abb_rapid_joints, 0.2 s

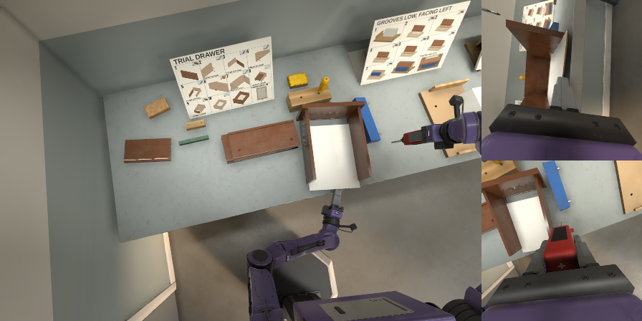R joints 111 53 81 85 60 109 1, 594 -316 1179, 21 -2 -98, -7 -100 1, 46. L joints 36 7 83 76 -73 67 1, 475 -134 836, 89 -42 -17, -16 7 -98, 0. Torso joints 840. Base. Camera 375 290 2008, 24 -1 -97, -11 -99 -1
T_ROB_R: MoveAbsJ [111.5,53.2,80.9,85.2,59.6,108.7,0.7], vmax, fine, tool0;
T_ROB_R: g_MoveTo 46.2;
T_ROB_L: MoveAbsJ [35.6,7.1,82.6,76.1,-72.8,66.7,0.8], vmax, fine, tool0;
T_ROB_L: g_MoveTo 0.0;
Set_torso [839.5];
Set_base [0.0,0.0,0.0];

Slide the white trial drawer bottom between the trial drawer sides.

T_ROB_R: MoveAbsJ [111.6,53.2,80.9,85.3,59.5,108.9,0.7], vmax, fine, tool0;
T_ROB_R: g_MoveTo 36.3;
T_ROB_L: MoveAbsJ [37.9,5.5,83.1,72.0,-70.5,63.3,3.6], vmax, fine, tool0;
